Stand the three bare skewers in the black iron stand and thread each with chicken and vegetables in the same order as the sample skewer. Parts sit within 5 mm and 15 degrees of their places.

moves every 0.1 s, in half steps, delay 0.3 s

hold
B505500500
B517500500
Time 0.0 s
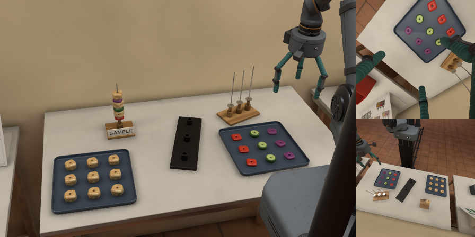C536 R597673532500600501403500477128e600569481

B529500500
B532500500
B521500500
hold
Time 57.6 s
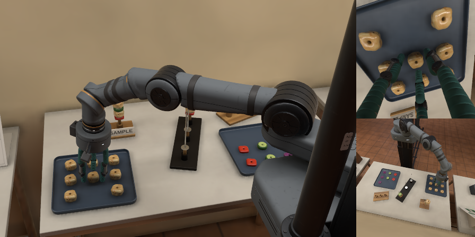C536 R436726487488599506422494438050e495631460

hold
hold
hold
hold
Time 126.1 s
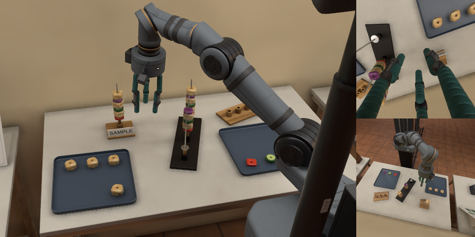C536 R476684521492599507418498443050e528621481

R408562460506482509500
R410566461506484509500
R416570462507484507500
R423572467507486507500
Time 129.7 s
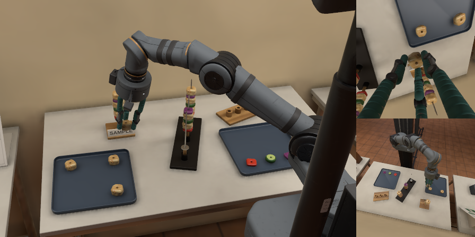C536 R463694516481597517422496437035e527628477

R587448545500516498500
R589452545498516500500
R591456548498516500500
R593464548500514498500
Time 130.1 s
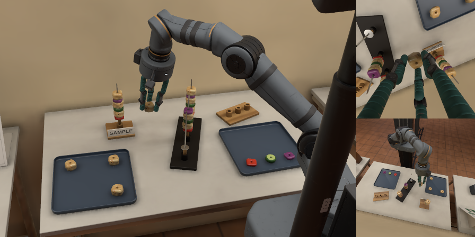C536 R481683525484597519416496447036e541619480

R591472546500512498500e556486515
R578486539500510498500
R562496530498506500500
R532502516
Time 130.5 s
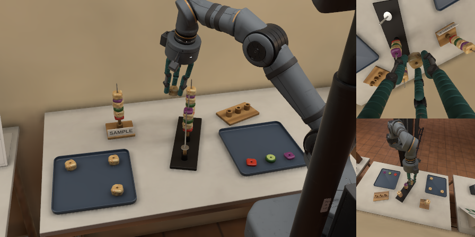C536 R501674535486597520410496456035e554612482

R509500506500502498500
R498500500
R498500500
R500500498
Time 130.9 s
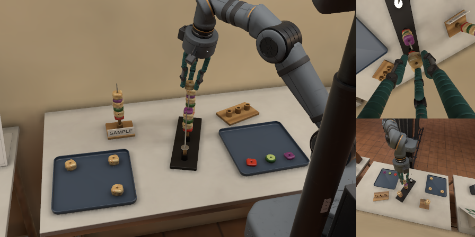C536 R512673540487597520409496459035e563611485

R502504490
R500510478
R498512477
R499512484
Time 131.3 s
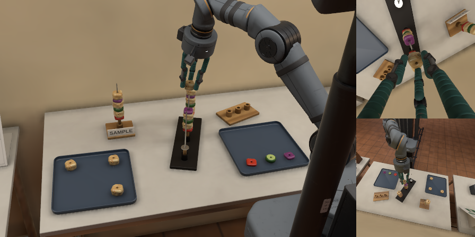C536 R512673540488597520408497460035e562611484

R501518492
R500526498
R500530500500500502500
R500534500
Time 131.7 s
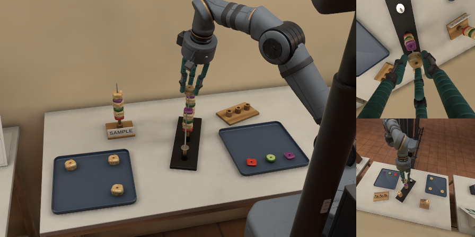C536 R511675536488597521408497460035e564610482

R500544500
R500550502
R498542500
R498526500
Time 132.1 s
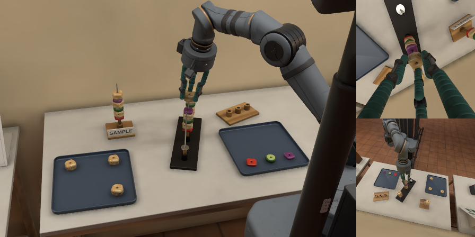C536 R512682536487597520408496460035e565611482

R500514500
R502508500500500500511
R500504500
hold
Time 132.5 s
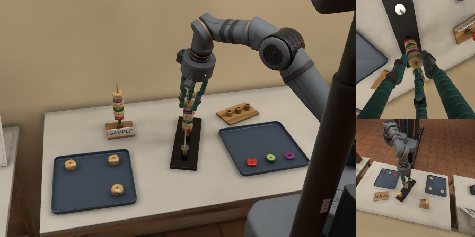C536 R511690536487597520408496460035e565614482

hold
hold
hold
R502470500
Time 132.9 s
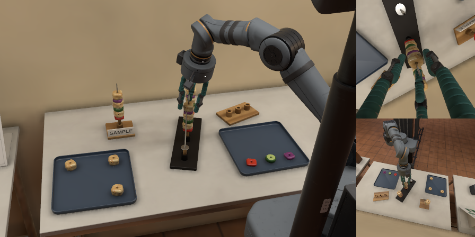C536 R511691536487597521408496460047e565614482

R507442497
R523430488498498498500
R543440479494498497500
R565466469493500495500
R582498463493500495503
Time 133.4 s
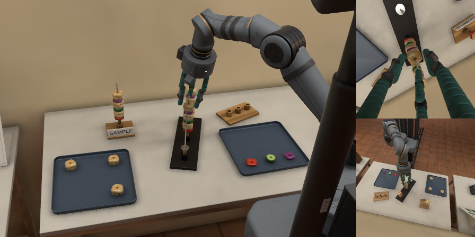C536 R512685536487597521408496460047e566612482

R585528457491498494500
R583548459489498494500
R578562462489498492500e548502483
R574568463489498492500
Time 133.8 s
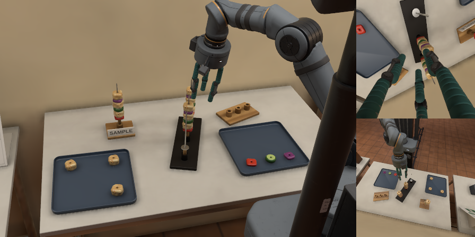C536 R522677531489598517409497459047e575605477

R572570463491498494500
R570572464491498494500
R567574466491498494500
R565576467491498494503
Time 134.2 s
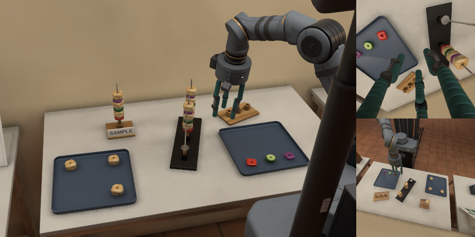C536 R541690521494599510409499458050e586604473

R563580469491498494500
R556582474491498496500
R538572481
R523556488
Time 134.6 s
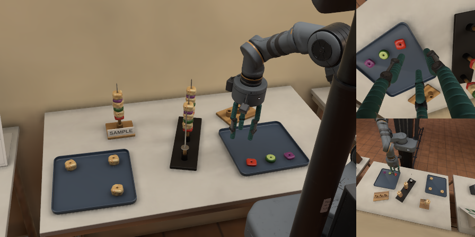C536 R555706514498600504410500456051e591606471

R509530494
R502510498
hold
hold
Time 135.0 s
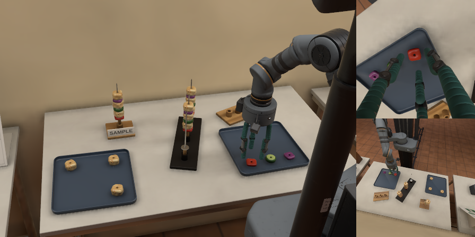C536 R564721509500600500410500455053e593611474

R500512502500500498500
R500524502
R500528500
R500522500
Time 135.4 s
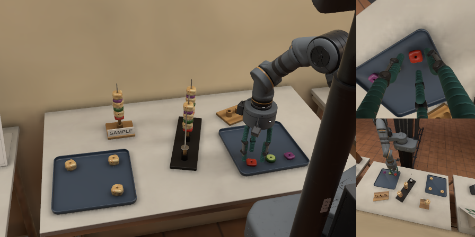C536 R565723509500600500410500456053e593611474

R500516500
R500510500500502500475e500512498
hold
R500500498500498502500
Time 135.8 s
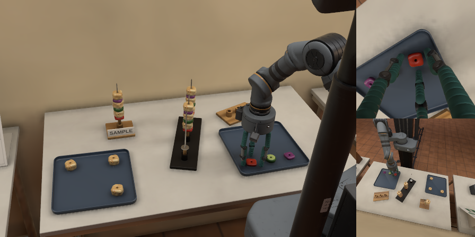C536 R565728509500600500410500456053e591614476

hold
hold
hold
hold
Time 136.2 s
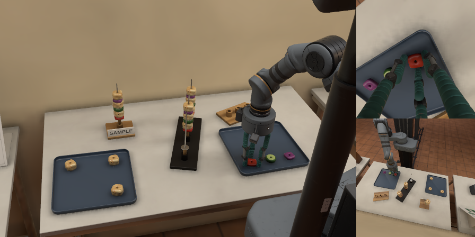C536 R565729509500600500411500455037e591615475

R500476502
R496446501
R483422503500500500504
R467410504500502498500
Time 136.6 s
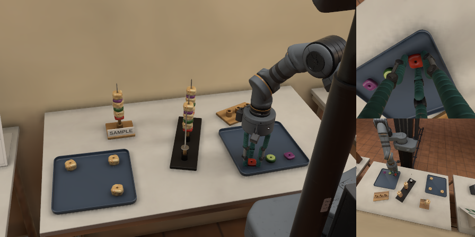C536 R565729509500600500411500455034e591615475

R446410506
R431418507498502498500
R425422510
R423422510500504500500
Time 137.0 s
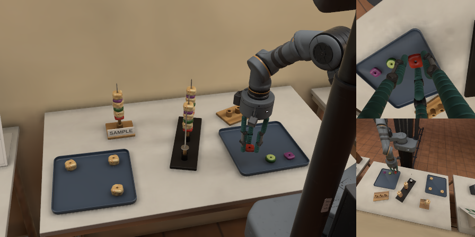C536 R560711510499600500410500456034e593608472

R421424510
R419428509
R415432510500502498500
R410436512
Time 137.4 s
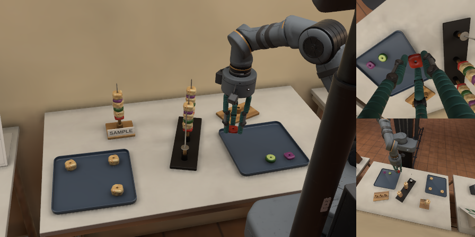C536 R544694512500600500409499458034e586604472

R404446511500502500500e421520522
R402458510502502500500e412526522
R415478510
R433492508
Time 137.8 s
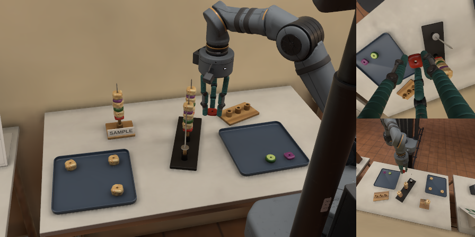C536 R526680514500600499409500459034e573604476

R462500505500502500500
R487500502
hold
hold
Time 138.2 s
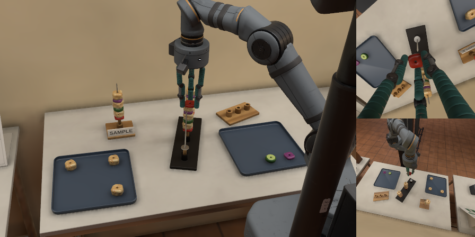C536 R511675516500600500409500460034e557609480

R498506489
R496510479
R496510479
R497512485
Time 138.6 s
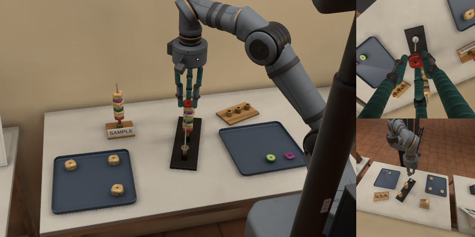C536 R509675516500600500408500460034e555610480

R499518494
R500528498
R500542500
R500558500
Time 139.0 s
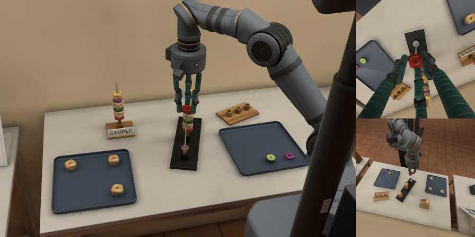C536 R509678512500600500408500460034e556609478

R498578500
R498594500
R500602502e500548508
R500598502
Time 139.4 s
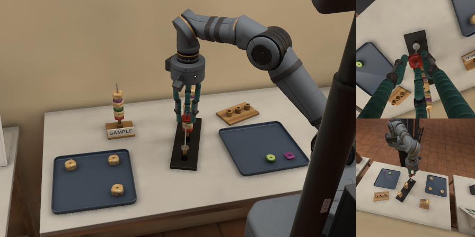C536 R508689512501600500408501460034e556612479

R500576500
R500548500
R498526500
R500512500500500500512
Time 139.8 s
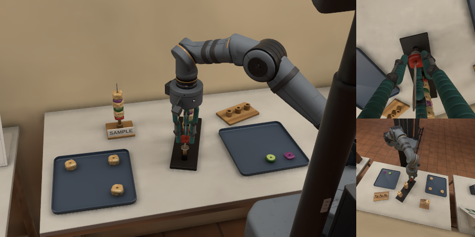C536 R508707512501600499408501460034e555621480

R500504500
hold
hold
hold
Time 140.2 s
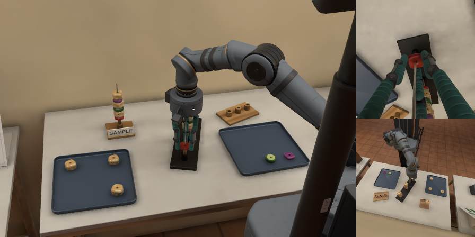C536 R508715512500600500408500460035e555625481

hold
R500470500
R500436500
R500410500
R500400500500500500500
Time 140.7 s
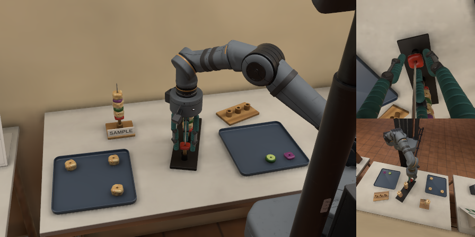C536 R508715512501600500408500460047e555625481

R496394499
R489396494
R473410481
R457432468
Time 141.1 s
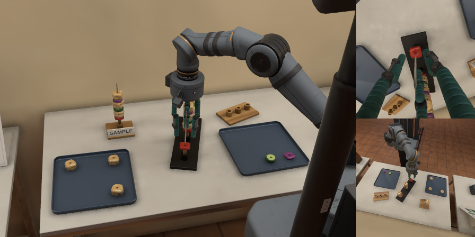C536 R508697512500600500408500460047e556616479

R439468454500502498500
R427502446500502498503e443516477
R423532443500502498500e441534479
R423548443500502500500e439536480
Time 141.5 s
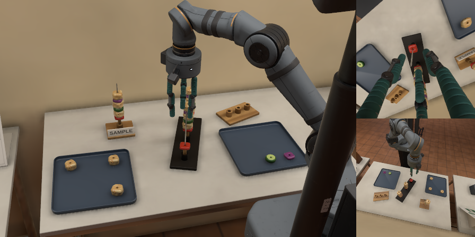C536 R505680509499600500408499460047e553609477

R425558445500504500500
R427562446
R429566446502502502500
R430568448502502502500
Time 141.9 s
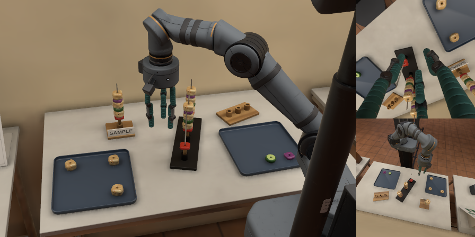C536 R490681498501600500408500462050e540615472

R434570451500502502500
R434572453500502502503
R437576454
R445578457502502502500
